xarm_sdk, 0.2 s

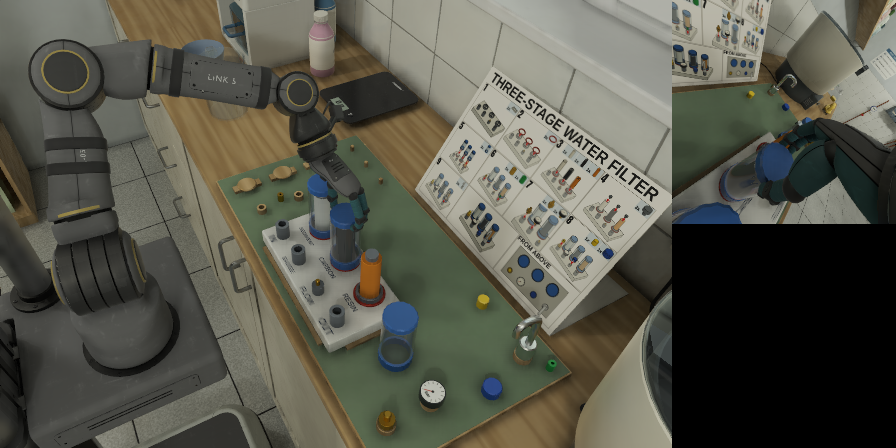R 445 1 165, 0 0 -100, 22 -98 0, 48, tips 13 9 105, 19 70 106, 4 69 106. Base. Camera 133 -571 822, 31 61 -72, 89 -46 -1
arm.set_servo_cartesian([444.9, 1.2, 165.1, 179.9, -0.2, 12.8])
arm.set_gripper_position(503)
arm.move_thumb(13.0, 9.4, 104.7)
arm.move_index(19.0, 70.0, 105.7)
arm.move_middle(3.9, 69.4, 105.6)
base.move(0.0, 0.0, 0.0)

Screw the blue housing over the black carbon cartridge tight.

arm.set_servo_cartesian([444.6, 1.4, 164.7, 179.9, -0.2, -14.7])
arm.set_gripper_position(344)
arm.move_thumb(15.0, 31.4, 100.7)
arm.move_index(17.1, 55.9, 103.7)
arm.move_middle(3.8, 60.4, 103.6)
